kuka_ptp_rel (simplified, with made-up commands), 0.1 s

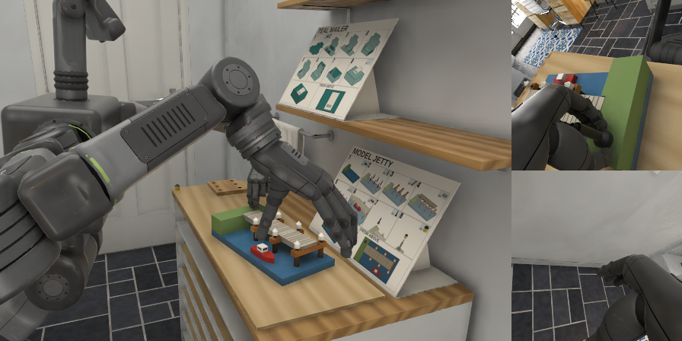R joints 115 88 -85 123 -107 92 -124, 400 -423 1052, 0 0 -100, 91 -42 0, 96, tips 15 -12 123, 21 106 124, 4 106 125, -13 107 122, -28 104 102. L joints 92 53 -101 79 129 -79 -95, 463 271 846, -2 1 -100, 40 92 0, 23, tips 15 -24 124, 23 -63 126, 6 -62 126, -10 -43 56, -22 -42 51. Torso joints 246. Base. Camera 241 -919 1295, 18 95 -27, 98 -18 0

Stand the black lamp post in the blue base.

R: PTP_REL {A1 -0.04, A2 0.01, A3 -0.03, A4 0.00, A5 -0.03, A6 -0.05, A7 0.00}
L: PTP_REL {A1 0.90, A2 3.32, A3 -1.38, A4 4.96, A5 -3.00, A6 7.81, A7 10.91}
L: GRIP(36.9)
L: SET_index({index_x 0.2, index_y -3.3, index_z -0.5})
L: SET_middle({middle_x 0.0, middle_y -3.2, middle_z -0.2})
L: SET_ring({ring_x 0.0, ring_y 0.1, ring_z 1.6})
L: SET_little({little_x 0.0, little_y 0.1, little_z 1.1})
